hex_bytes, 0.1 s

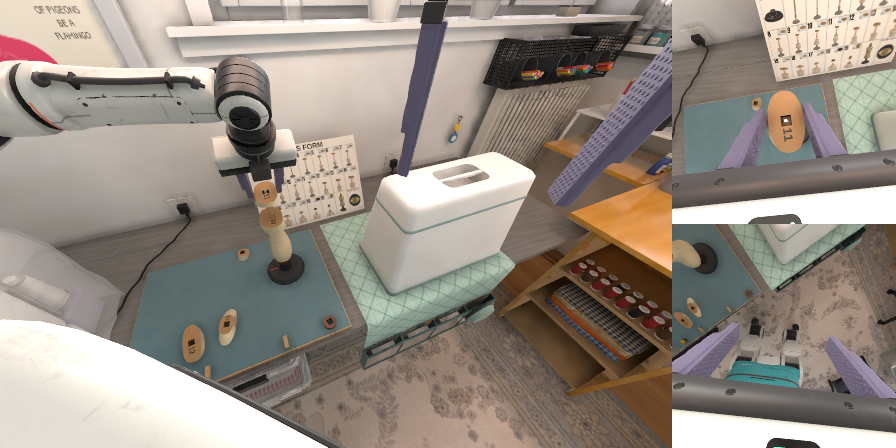R 138 117 187, 0 100 0, 94 0 -35, 128. L -165 304 424, -21 86 46, 93 4 35, 54. Base. Camera 633, 0 70 71, 100 0 0

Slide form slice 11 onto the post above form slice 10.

8008008008008008000007A78088958008008009FA800800800
